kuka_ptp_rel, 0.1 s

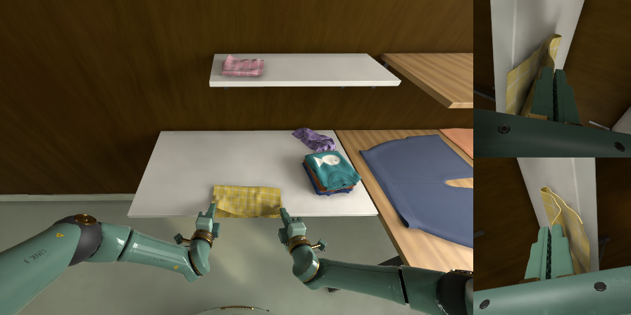R joints 28 37 -89 88 -42 -68 52, 436 -170 797, 94 14 -30, -30 -1 -95, 2. L joints 49 19 -120 80 -13 -90 68, 453 89 798, 95 -13 -28, 28 -1 96, 2. Torso joints 408. Base. Head 0 48. Camera 122 0 1444, 67 0 -74, 0 -100 0

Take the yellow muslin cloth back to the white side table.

R: PTP_REL {A1 -0.11, A2 -0.05, A3 0.00, A4 -0.09, A5 -0.18, A6 -0.08, A7 0.16}
R: GRIP(0.0)
L: PTP_REL {A1 -0.10, A2 -0.06, A3 0.00, A4 -0.11, A5 -0.05, A6 -0.01, A7 0.04}
L: GRIP(0.1)
